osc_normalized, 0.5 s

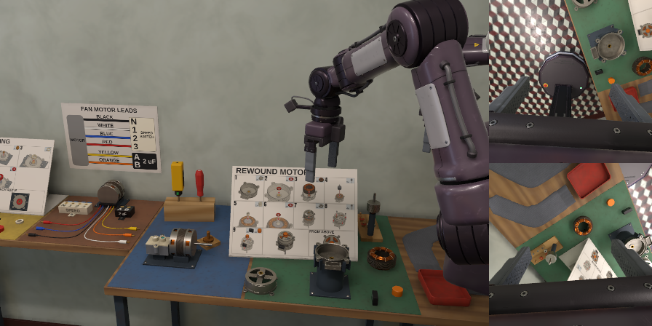R 282 -427 1216, 0 0 -100, 0 100 0, 110. L 441 -32 1223, 0 0 -100, 0 -100 0, 110. Base. Camera 20 895 1606, 54 -77 -35, -82 -57 0

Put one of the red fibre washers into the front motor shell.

[0.012, 0.007, 0.000, 0.000, 0.003, 0.000, -1.00, 0.011, 0.007, -0.004, 0.000, 0.004, 0.000, -1.00, 0.003, 0.004, 0.001]
